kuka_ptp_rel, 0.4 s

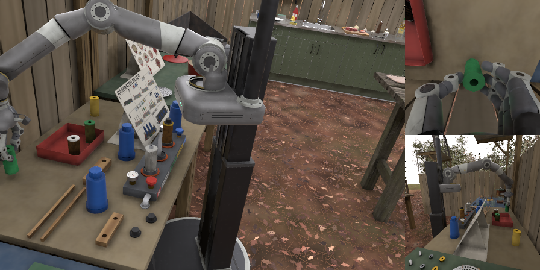R joints 13 70 27 62 -49 64 -66, 766 8 121, 0 -1 -100, 41 91 0, 41, tips 0 -31 175, 30 27 177, 0 33 179, -30 28 177. Torso joints 931. Base. Camera 386 1115 813, -26 -84 -48, -97 23 12

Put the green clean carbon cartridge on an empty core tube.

PTP_REL {A1 5.13, A2 -12.42, A3 2.89, A4 16.46, A5 0.59, A6 -2.74, A7 3.27}
GRIP(26.0)
SET_middle({middle_x 0.0, middle_y -1.6, middle_z -0.9})
